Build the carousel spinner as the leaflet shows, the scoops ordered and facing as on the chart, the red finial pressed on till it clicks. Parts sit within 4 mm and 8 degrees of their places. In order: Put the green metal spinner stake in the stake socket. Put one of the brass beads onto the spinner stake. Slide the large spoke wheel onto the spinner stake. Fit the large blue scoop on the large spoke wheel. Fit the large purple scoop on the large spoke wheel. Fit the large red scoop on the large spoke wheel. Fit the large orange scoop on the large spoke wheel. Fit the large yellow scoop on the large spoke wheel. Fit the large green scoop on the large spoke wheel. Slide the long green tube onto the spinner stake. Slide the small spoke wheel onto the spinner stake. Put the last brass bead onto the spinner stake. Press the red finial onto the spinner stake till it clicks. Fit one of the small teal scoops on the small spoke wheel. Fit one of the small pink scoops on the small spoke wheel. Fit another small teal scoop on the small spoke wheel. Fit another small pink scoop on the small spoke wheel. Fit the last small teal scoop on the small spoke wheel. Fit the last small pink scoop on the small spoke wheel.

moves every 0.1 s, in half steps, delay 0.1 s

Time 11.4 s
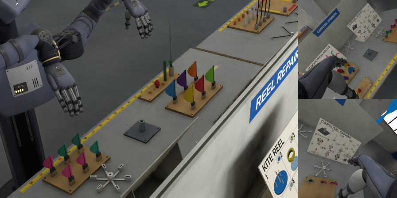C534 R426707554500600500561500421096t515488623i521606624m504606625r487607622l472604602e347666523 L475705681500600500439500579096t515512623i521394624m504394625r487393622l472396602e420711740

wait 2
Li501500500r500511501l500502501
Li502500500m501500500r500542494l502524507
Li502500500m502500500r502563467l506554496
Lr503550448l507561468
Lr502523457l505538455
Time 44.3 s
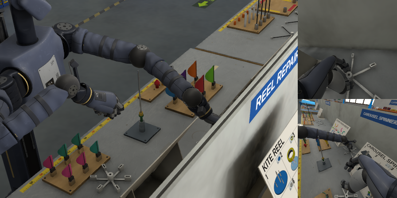C534 R454721559495591542599500511033t515523624i524570625m506570625r490540566l479539559e372702487 L556781579502594466400500493033t515477624i524429626m507429625r490460566l478461559e480723657

hold
Lt500495500i500506500m500504500
Lm500505500
Lt500495500i500506500m500505500
Lt500496500i500507500m500505500
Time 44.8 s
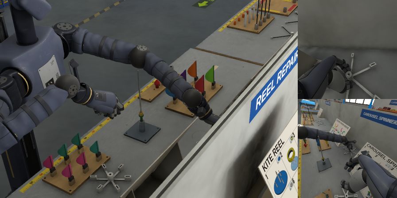C534 R454721559495591542599500511033t515523624i524570625m506570625r490540566l479539559e372702487 L556781579502594466400500493026t515474624i524433626m507432625r490460566l478461559e480723657

Lt500496500i500506500m500505500
Lt500496500i500507499m500505500
Lt500501500i500502499m500505500
Lm500505500
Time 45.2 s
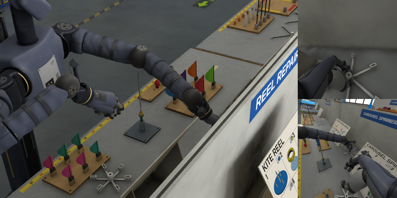C534 R454721559495591542599500511033t515523624i524570625m506570625r490540566l479539559e372702487 L556781579502594466400500493017t515470625i524439626m507438625r490460566l478461559e480723657

Lm500503500
Lt501493498i499503499m499501499
Lt501487497i499505499m499502498r500500497l501499498
Lt501491499i499504500m500500499
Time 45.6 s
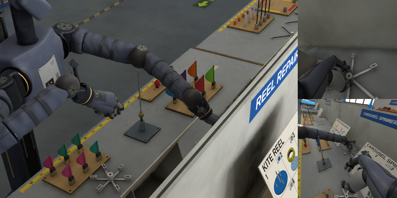C534 R454721559495591542599500511033t515523624i524570625m506570625r490540566l479539559e372702487 L556781579502594466400500493016t515471624i524440625m506441625r490460566l479461559e480723657

Li499505499m500502499r500500497l501500497
Lt501492498i499506498r500500497l500500498
Lm500504499r500500497l500500498
Lt501491498r500500497l500500498
Lr500500497l500499498
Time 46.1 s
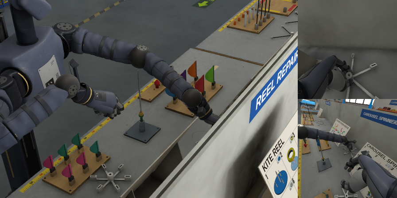C534 R454721559495591542599500511033t515523624i524570625m506570625r490540566l479539559e372702487 L556781579502594466400500493014t515470624i524440626m506441625r490460561l479460555e480723657

L498498500t501490497l500499498
L498490500m500504498r500499498l500499498
L500478500500502500500i499506498l500499498
L498456502500510500500r499499498
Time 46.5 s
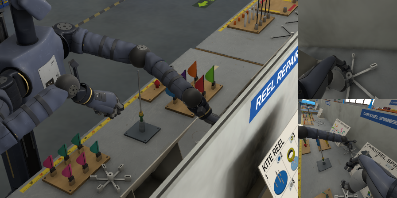C534 R454721559495591542599500511033t515523624i524570625m506570625r490540566l479539559e372702487 L555780579502594466400500493014t515470624i524440626m507441625r491460558l479459553e480723658

L492436506500520500500i498507498r499499499l500499499e512466534
L486422508500528500500e512460544
L480418512500534500500t501489497m499504498r500498499l500500499e511462550
L474422514500536500500t501488497
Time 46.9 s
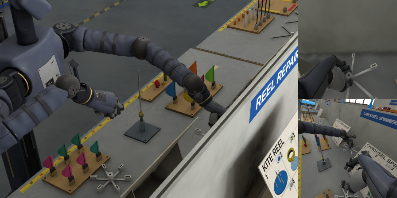C534 R454721559495591542599500511033t515523624i524570625m506570625r490540566l479539559e372702487 L553766580497594466400500510014t514470624i524440626m507441625r490459557l478458551e482716664

L468426516500534500500
L460430518500534502500t502488497
L454430521500536502500i499508497
L450430523498538500500
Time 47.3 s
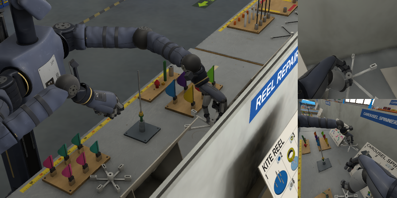C534 R454721559495591542599500511033t515523624i524570625m506570625r490540566l479539559e372702487 L545750584488594468406500535014t514469624i524440626m506441625r490457556l478458551e484710675

L446432525498538500500
Re500500500 L444436529500538502500e496476544
L440438529500540502500
L436440529500540502500
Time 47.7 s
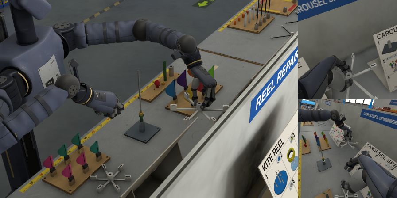C534 R454721559495591542599500511033t515523624i524570625m506570625r490540566l479539559e372702487 L533736590480594472420501560014t514470624i524441625m506441625r490457556l478458551e483706685

L434442529500538502500
L434446531500538502500
L434448531500538500500
L432450531500538500500
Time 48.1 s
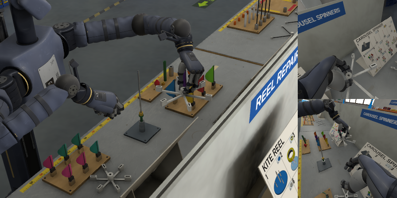C534 R454721559495591542599500511033t515523624i524570625m506570625r490540566l479539559e372702487 L519724597473594479440501580014t514470624i524441625m506441625r490457556l478458551e482704693

L430452531502538502500e494484518
L430454531502538502500e494482518
L430456531500538502500
L430460529500536502500
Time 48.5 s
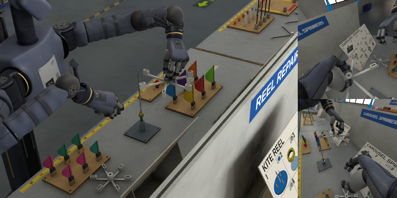C534 R454720559495591542599500511033t515523624i524570625m506570625r490540566l479539559e372702487 L504713604469594488464501593014t514470624i524441625m506441625r490457556l478458551e481701698

L432466529502534502500
L432466529500534502500
L432470531500534502500
L438484529502532502500
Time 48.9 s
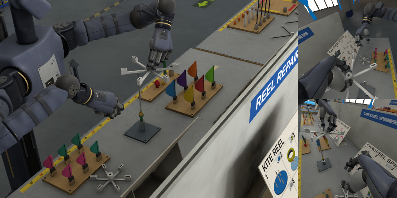C534 R454721559495591542599500511033t515523624i524570625m506570625r490540566l479539559e372701487 L489706611467594496489501599014t514470624i524441625m506441625r490457556l478458551e480700701

L448496523502526502500e496500510
L468506512500516502500
L484510506500508502500
L494508502
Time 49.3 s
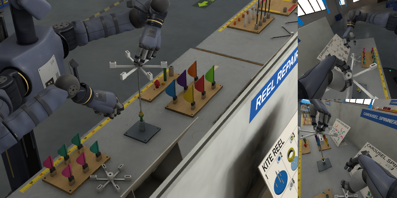C534 R454721559495591542599500511033t515523624i524570625m506570625r490540566l479539559e372702487 L480705616466594501506501600014t514470624i524441625m506441625r490457556l478458551e479700704

hold
hold
L500502498
L500504498500500498500
L500508498
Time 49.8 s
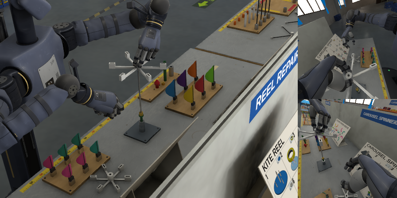C534 R454721559495591542599500511033t515523624i524570625m506570625r490540566l479539559e372702487 L480706616466594502506500600014t514470624i524441625m506441625r490457556l478458551e479701704

L500510498498500496500
L500516500
L500524500
L500546500
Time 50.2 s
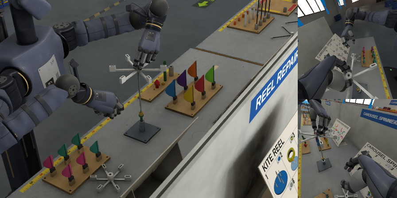C534 R454721559495591542599500511033t515523624i524570625m506570625r490540566l479539559e372702487 L480709615468595501506501600014t514470624i524441625m506441625r490457556l478458551e479702705

L500566500
L500576500
L500578500e492532516
L500582500e490534518
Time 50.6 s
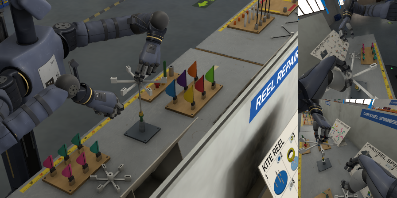C534 R454721559495591542599500511033t515523624i524570625m506570625r490540566l479539559e372702487 L480723615468595501507501600014t514470624i524441625m506441625r490457556l478458551e478709707

L500584500e490538514
L500586500e490536512
L500586500
L500582500
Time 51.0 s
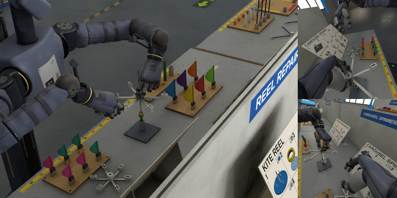C534 R454721559495591542599500511033t515523624i524570625m506570625r490540566l479539559e372702487 L480742615468595501507501600014t514470624i524441625m506441625r490457556l478458551e476716711

L500572500
L500550500
L500528500
L500512500
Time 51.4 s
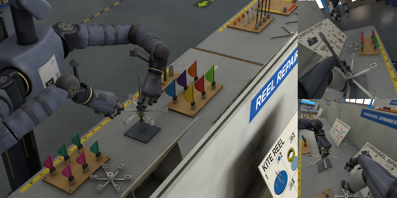C534 R454721559495591542599500511033t515523624i524570625m506570625r490540566l479539559e372702487 L480755615468595501507501600014t514470624i524441625m506441625r490457556l478458551e474723712

Lt502489497i498509497
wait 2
Lt501494499i499504499m500502500
L500500500t500499500i501500500m500500501
L502500500t500501500i500499500m500498500
Lt500503500i500497500m500497500
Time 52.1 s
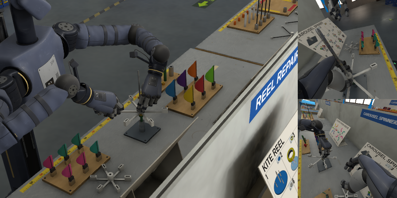C534 R454721559495591542599500511033t515523624i524570625m506570625r490540566l479539559e372702487 L480756615468595501507501600016t514471625i525440626m506441626r490457556l478458551e474724712

L500500500t500504500i499496500m500496500
Lt500507500i500490500m500491500r500501502l500501501
Li500490500m500490500r500503503l501503503
Lt501504500r500502506l501502505
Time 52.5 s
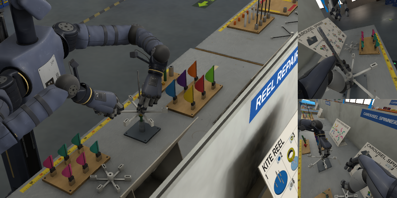C534 R454721559495591542599500511033t515523624i524570625m506570625r490540566l479539559e372702487 L480756615468595501507501600028t514476625i524432626m506433625r490458557l478459551e474724712

hold
Lr500500503l500500502
Lr500500502l500500502
Lr500500502
L502498500r500500502
L506494500r500500502l501500502
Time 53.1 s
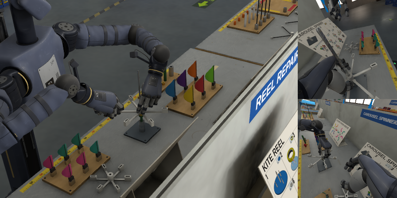C534 R454721559495591542599500511033t515523624i524570625m506570625r490540566l479539559e372702487 L480756615468595501507501600036t515479625i524427626m506428626r490460563l478461557e474724712

L514486500r500500502
L526476500
L530474500l500500501
L524476498
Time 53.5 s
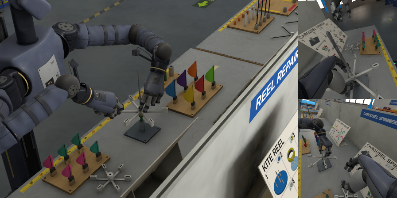C534 R454721559495591542599500511033t515523624i524570625m506570625r490540566l479539559e372702487 L483753615468595501507501600036t515479625i524427626m506428626r490460566l479461559e475723711

L516484498
L508492500
hold
hold
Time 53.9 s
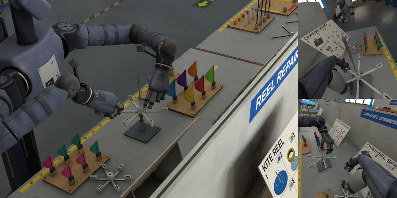C534 R454721559495591542599500511033t515523624i524570625m506570625r490540566l479539559e372702487 L487750615468595501507501600036t515479625i524427626m506428626r490460566l479461559e476721709

hold
R500498500 L500498500e500492502
R500492500 L500492500e500482504
R500482500e498482500 L500480500e500478500
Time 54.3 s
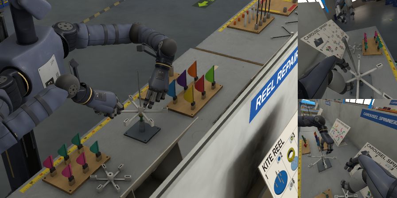C534 R454720559495591542599500511033t515523624i524570625m506570625r490540566l479539559e372702487 L487749615468595501507501600036t515479625i524427626m506428626r490460566l479461559e476721709

R500470500e498470500 L498472500e500474500
R500462500e500464500 L498464500e500466500
R498454500e502460500 L500454500e500460500
R498448500e502454500 L500446500e502452498
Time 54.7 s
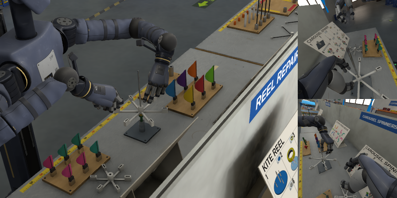C534 R454713559495591542599500511033t515523624i524570625m506570625r490540566l479539559e372696487 L487742615468595501507501600036t515479625i524427626m506428626r490460566l479461559e476715709

R500452500e500456500 L498454500e500456500
R500456500e502458500 L500456502e500458500
R500458500e500458500 L500458500e500458500
R500458500e500458500 L500458500e500458500
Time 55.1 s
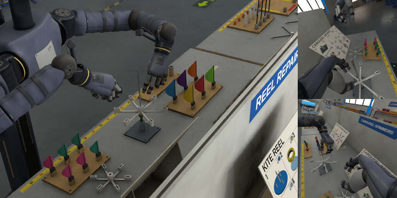C534 R454703559495591542599500511033t515523624i524570625m506570625r490540566l479539559e372686487 L487732615468595501506501600036t515479625i524427626m506428626r490460566l479461559e476705709

R500462500e500460500 L500462500e500460500
R500460502e500460500 L500460500e500460500
R500460502e500462500 L500460500e500462500
R500464500e498464500 L500464500e500464500
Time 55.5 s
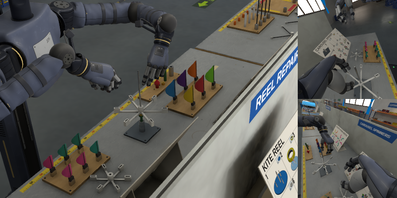C534 R454694559495591542599500511033t515523624i524570625m506570625r490540566l479539559e372677487 L487723615468595501507501600036t515479625i524427626m506428626r490460566l479461559e476696709

R500466500e498466500 L500466500e500464500
R498468500e498468500 L500468500e500466500
R500468500e498468500 L500468500e498470500
R500464500e500462500 L500464500e500464500
